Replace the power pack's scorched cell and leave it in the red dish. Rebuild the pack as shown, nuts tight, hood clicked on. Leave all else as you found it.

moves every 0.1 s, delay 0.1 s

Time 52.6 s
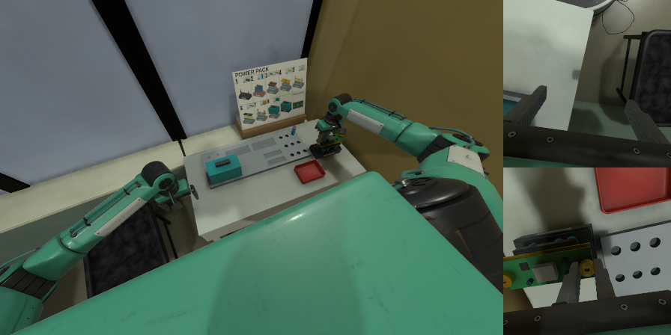C557 R591662401500600500414500449020e632586320 L430665318500600499408500460110e369615248

R498499499500444499500
R498499499500443500500
R498499499500443500500
R498499498500444500500
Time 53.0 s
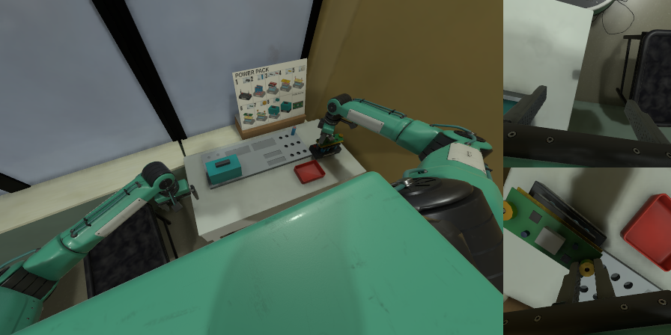C557 R591662401500600499481500402020e632584321 L430665318500600499408500460110e369615248

R498499498500444500500
R498499498500443500500
R498499498500443499500
R498499498500444499500
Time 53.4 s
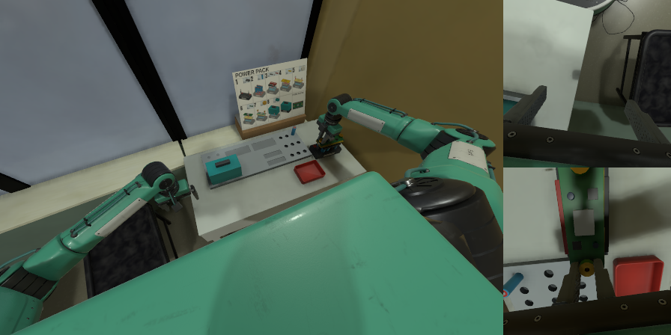C557 R591662401500600500560500420020e632583321 L430665318500600499408500460110e369615248

R499499498500444500500
R499499498499444500500
R499499498499444500500
R499499498500456500500
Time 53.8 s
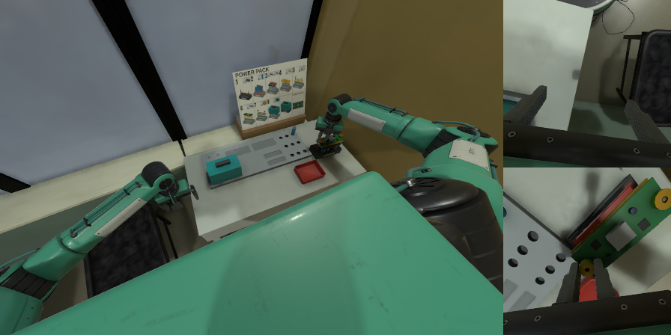C557 R591662401501600500600499492020e632582321 L430665318500600499408500460110e369615248

R499497498500478500500
R499496498
R499496498
R499496498
